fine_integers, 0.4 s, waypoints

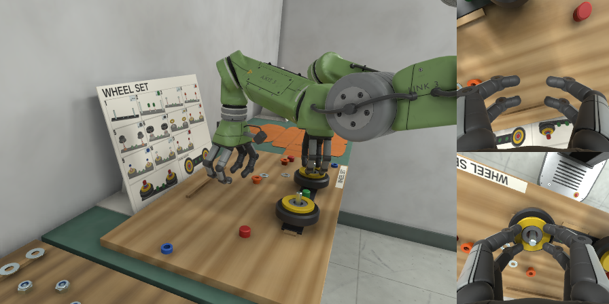R 328 -207 84, 1 0 -100, -33 94 0, 34, tips 19 -25 146, 18 24 146, -18 24 146, -18 -25 146. L 498 -30 80, 0 0 -100, 35 94 0, 37, tips 18 27 131, 18 -27 130, -18 -27 130, -18 27 130. Base. Camera 246 611 387, 36 -87 -33, -92 -39 4
32770,-20707,8353,-5320,30914,-35,3350,1864,-2506,14624,1842,2444,14605,-1842,2449,14623,-1842,-2515,14604,49819,-2957,8006,5632,30898,31,3722,1834,2658,13066,1842,-2663,13033,-1842,-2651,13022,-1842,2660,13043,0,0,0

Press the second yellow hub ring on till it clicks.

32572,-20649,6444,-5296,30875,-56,3310,1768,-2288,14804,1842,2455,14783,-1842,2473,14787,-1842,-2317,14785,49769,-2932,8036,5634,30910,34,3756,1833,2653,13067,1842,-2628,13086,-1842,-2659,13084,-1842,2634,13109,-2,-17,-2
